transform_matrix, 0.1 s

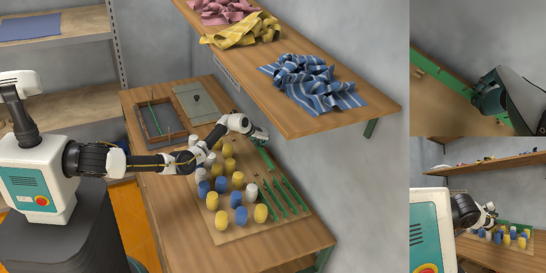R 465 -766 62, 4 -9 -100, 41 -91 10, 0, tips 15 39 123, 23 52 125, 6 52 125, -10 42 57, -21 38 54. Base. Camera -713 -611 1116, 76 6 -65, 9 -100 0
matrix: 0.910 0.413 0.041 0.465 0.415 -0.905 -0.088 -0.766 0.001 0.097 -0.995 0.062; gripper: 0.000; thumb: 0.015 0.039 0.123; index: 0.023 0.052 0.125; middle: 0.006 0.052 0.125; ring: -0.010 0.042 0.057; little: -0.021 0.038 0.054
base: 0.000 0.000 0.000

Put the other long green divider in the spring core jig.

matrix: 0.910 0.413 0.041 0.472 0.415 -0.905 -0.087 -0.751 0.001 0.096 -0.995 0.103; thumb: 0.020 0.074 0.105; index: 0.019 0.035 0.117; middle: 0.005 0.035 0.114; ring: -0.011 0.042 0.056; little: -0.020 0.038 0.054
